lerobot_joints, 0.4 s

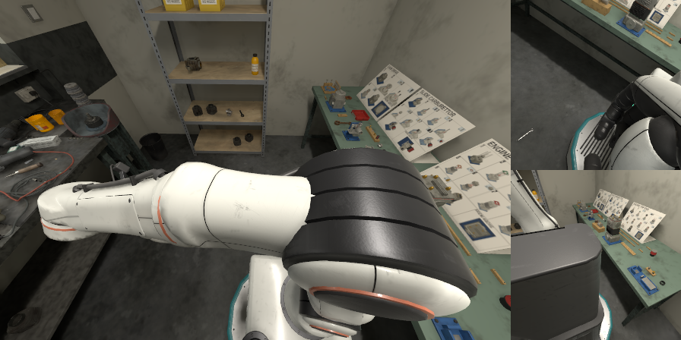R joints -80 8 107 -55 109 132, 235 393 1025, 17 18 -97, 22 -97 -14, 10, tips 25 45 155, 25 90 157, 9 61 105, -14 57 94, -30 55 85. Torso joints 493. Base. Head 3 49. Camera 17 162 1556, 65 3 -76, 5 -100 0
{"j1.pos": -80.2, "j2.pos": 7.9, "j3.pos": 106.8, "j4.pos": -54.7, "j5.pos": 108.6, "j6.pos": 132.0, "grip.pos": 7, "thumb_x.pos": 24.5, "thumb_y.pos": 44.5, "thumb_z.pos": 154.9, "index_x.pos": 24.8, "index_y.pos": 90.0, "index_z.pos": 157.0, "middle_x.pos": 9.0, "middle_y.pos": 61.4, "middle_z.pos": 105.5, "ring_x.pos": -13.9, "ring_y.pos": 57.2, "ring_z.pos": 93.7, "little_x.pos": -29.9, "little_y.pos": 55.2, "little_z.pos": 84.8, "t1.pos": 493.5, "forward.pos": 0.0, "left.pos": 0.0, "turn_left.pos": 0.0, "pan.pos": 3.1, "tilt.pos": 49.5}

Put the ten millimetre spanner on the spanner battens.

{"j1.pos": -80.1, "j2.pos": 7.7, "j3.pos": 106.3, "j4.pos": -55.1, "j5.pos": 109.3, "j6.pos": 131.4, "grip.pos": 7, "thumb_x.pos": 24.6, "thumb_y.pos": 44.6, "thumb_z.pos": 154.9, "index_x.pos": 25.4, "index_y.pos": 89.2, "index_z.pos": 156.9, "middle_x.pos": 8.9, "middle_y.pos": 61.4, "middle_z.pos": 105.4, "ring_x.pos": -13.9, "ring_y.pos": 57.1, "ring_z.pos": 93.8, "little_x.pos": -29.6, "little_y.pos": 55.2, "little_z.pos": 84.8, "t1.pos": 450.8, "forward.pos": 0.0, "left.pos": 0.0, "turn_left.pos": 0.0, "pan.pos": 3.2, "tilt.pos": 49.5}
